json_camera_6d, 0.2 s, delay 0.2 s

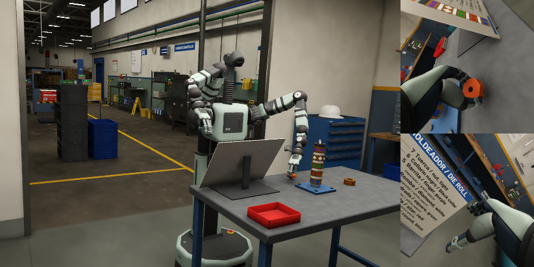R 21 -8 1637, -5 99 16, 49 16 -85, 81, tips 13 -10 103, 18 89 104, 3 90 105, -11 90 102. L 512 230 1890, -5 99 16, 50 -11 86, 42, tips 13 -11 105, 19 -66 105, 5 -66 105, -8 -36 47. Base. Camera 546, 5 -99 -16
{"right": {"position": [0.021, -0.008, 1.637], "rotation": [0.868, -0.038, 0.495, 0.494, 0.164, -0.854], "gripper": 0.081, "thumb": [0.013, -0.010, 0.103], "index": [0.018, 0.089, 0.104], "middle": [0.003, 0.090, 0.105], "ring": [-0.011, 0.090, 0.102]}, "left": {"position": [0.512, 0.230, 1.890], "rotation": [-0.863, -0.123, 0.490, 0.503, -0.115, 0.857], "gripper": 0.042, "thumb": [0.013, -0.011, 0.105], "index": [0.019, -0.066, 0.105], "middle": [0.005, -0.066, 0.105], "ring": [-0.008, -0.036, 0.047]}, "base": [0.000, 0.000, 0.000]}

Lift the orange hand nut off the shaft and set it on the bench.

{"right": {"position": [0.021, -0.008, 1.637], "rotation": [0.868, -0.038, 0.495, 0.494, 0.164, -0.854], "gripper": 0.081, "thumb": [0.013, -0.010, 0.103], "index": [0.018, 0.089, 0.104], "middle": [0.003, 0.090, 0.105], "ring": [-0.011, 0.090, 0.102]}, "left": {"position": [0.512, 0.249, 1.893], "rotation": [-0.864, -0.122, 0.489, 0.502, -0.114, 0.857], "gripper": 0.027, "thumb": [0.015, -0.044, 0.095], "index": [0.018, -0.051, 0.102], "middle": [0.005, -0.051, 0.101], "ring": [-0.008, -0.035, 0.047]}, "base": [0.000, 0.000, 0.000]}
